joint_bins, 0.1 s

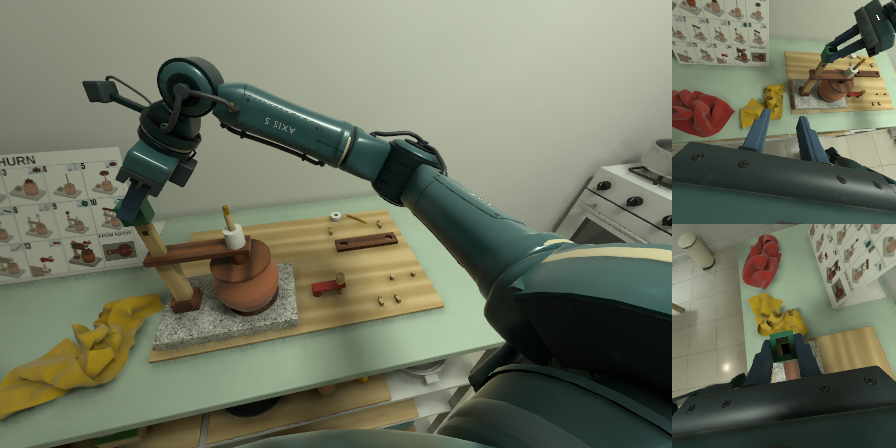R joints 84 21 -64 85 -93 73 -7, 544 38 292, 23 61 -75, 93 -36 0, 28. L joints 67 78 -23 124 -77 85 12, 399 279 390, 57 -41 -71, -58 -81 0, 36. Torso joints 439. Base. Head -32 39. Camera 102 -46 519, 66 -42 -63, -54 -84 0

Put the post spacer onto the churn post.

127 128 128 128 128 127 128 0 128 128 128 128 128 128 128 83 128 128 128 128 128 128
